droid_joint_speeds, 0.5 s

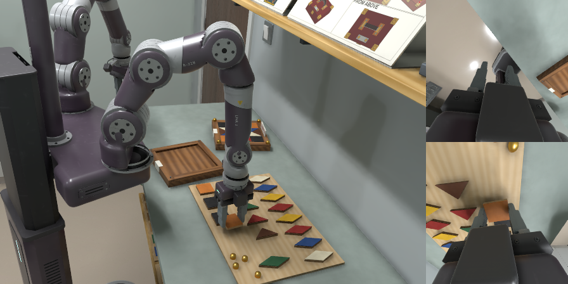R joints 36 24 35 115 -1 5 69, 288 -354 44, 1 -1 -100, -97 23 -1, 49. L joints 35 12 23 115 1 29 -18, 325 369 160, 1 0 -100, 30 -95 0, 42. Torso joints 775. Base. Camera -314 -972 756, 56 67 -48, 79 -61 6

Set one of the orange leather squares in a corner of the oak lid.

[-0.63, -0.10, -0.12, 0.02, -0.01, 0.20, -0.08, 0.54, 0.00, 0.00, 0.00, 0.00, 0.00, 0.00, 0.00, 0.55, 0.000, 0.000, 0.000, 0.000]
